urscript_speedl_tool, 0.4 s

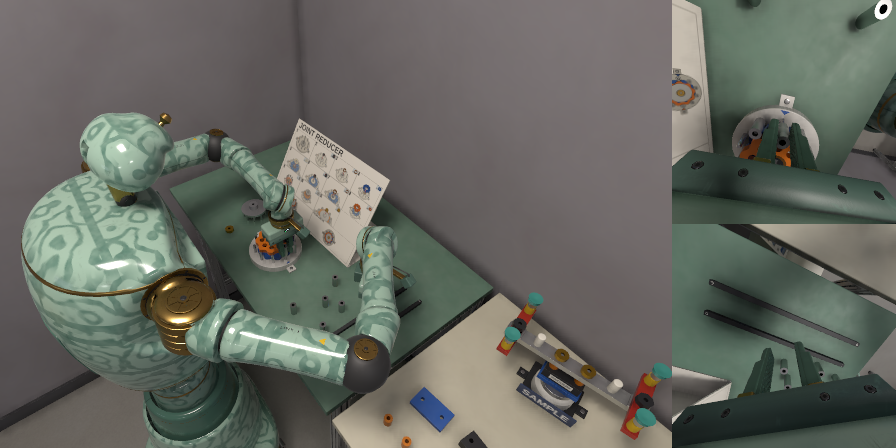R 86 887 613, 0 100 0, -30 0 -95, 30. L -152 933 820, 0 100 0, -81 0 -59, 17. Base. Camera 1002, 0 71 71, 100 0 0

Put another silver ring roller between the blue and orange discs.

speedl(in_tool([0.000, 0.000, 0.000, 0.00, 0.00, 0.00]), a=5) # right
rq_move(186) # right
speedl(in_tool([0.001, 0.002, 0.009, 0.00, 0.00, 0.00]), a=5) # left
rq_move(255) # left
set_base([0.000, 0.000, 0.000])
